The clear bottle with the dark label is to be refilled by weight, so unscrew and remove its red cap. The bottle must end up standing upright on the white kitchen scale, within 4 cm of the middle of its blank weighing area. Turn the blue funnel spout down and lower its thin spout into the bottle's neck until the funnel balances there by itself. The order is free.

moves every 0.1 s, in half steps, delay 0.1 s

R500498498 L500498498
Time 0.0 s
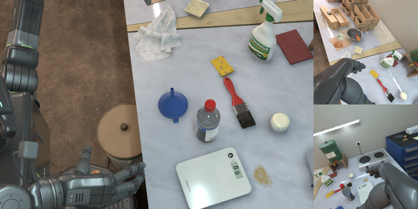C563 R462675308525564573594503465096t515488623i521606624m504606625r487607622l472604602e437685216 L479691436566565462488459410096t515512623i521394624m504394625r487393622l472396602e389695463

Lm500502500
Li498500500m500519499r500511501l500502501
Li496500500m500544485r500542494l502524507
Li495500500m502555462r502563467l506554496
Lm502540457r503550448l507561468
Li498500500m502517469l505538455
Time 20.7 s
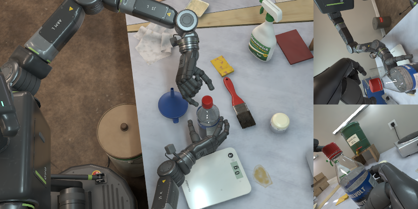C563 R520782376515524596597476491096t515487623i521594626m504607625r487607622l472601604e472744265 L515745382562554443567501574038t515490624i515417625m506457574r490460566l479461559e431701446

hold
hold
hold
hold
Ri499498501
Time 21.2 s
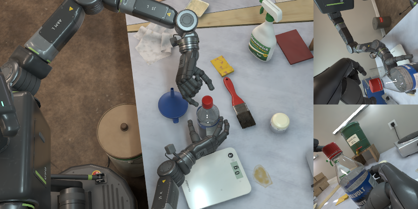C563 R520782376515524596597476491096t515487623i521594627m504607625r487607622l472601604e472744265 L515745382562554443567501574038t515490624i515417625m506457574r490460566l479461559e431701446

hold
hold
Ri500499500
Ri500500499
Ri500501499
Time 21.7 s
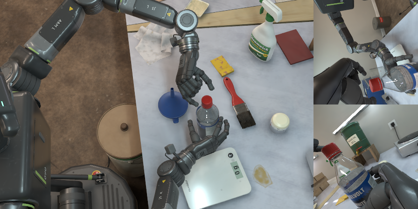C563 R520782376515524596597476491096t515487623i520594627m504607625r487607622l472602604e472744265 L515745382562554443567501574038t515490624i515417625m506457574r490460566l479461559e431701446

Ri501502499
Ri501502500
Ri501500500
Ri500499501
Ri500498501
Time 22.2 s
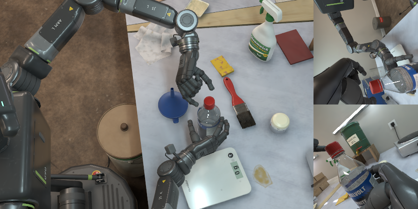C563 R520782376515524596597476491096t515487623i521597626m504607625r487607622l472602604e472744265 L515745382562554443567501574038t515490624i515417625m506457574r490460566l479461559e431701446

Ri500497501
hold
Ri500498500
Ri500499500
Ri500501500
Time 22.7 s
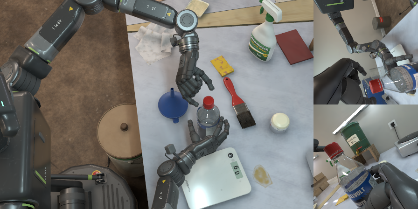C563 R520782376515524596597476491096t515487623i521595627m504607625r487607622l472602604e472744265 L515745382562554443567501574038t515490624i515417625m506457574r490460566l479461559e431701446

hold
hold
hold
hold
hold
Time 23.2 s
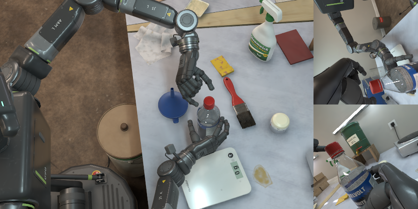C563 R520782376515524596597476491096t515487623i521597626m504607625r487607622l472602603e472744265 L515745382562554443567501574038t515490624i515417625m506457574r490460566l479461559e431701446

Ri501500500
hold
Ri500501499
hold
hold
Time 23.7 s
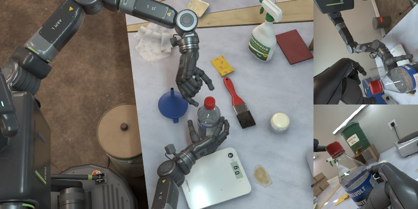C563 R520782376515524596597476491096t515487623i521599625m504607625r487607622l472603603e472744265 L515745382562554443567501574038t515490624i515417625m506457574r490460566l479461559e431701446

hold
R496498497502502500500i500498501
R495498495506500501500i500497501
R495498493510500501500i500496501
R495498489512500502500i500496501
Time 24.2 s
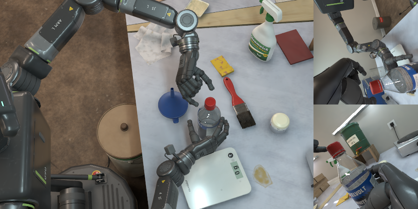C563 R519782375515521597597477490096t515487623i521598626m504607625r487607622l472603603e471745265 L515745382562554443567501574038t515490624i515417625m506457574r490460566l479461559e431701446

R498496488514500504500i500496501
R498494486516500504500
R498494488516500504500
R497496490514500504500
R497496492
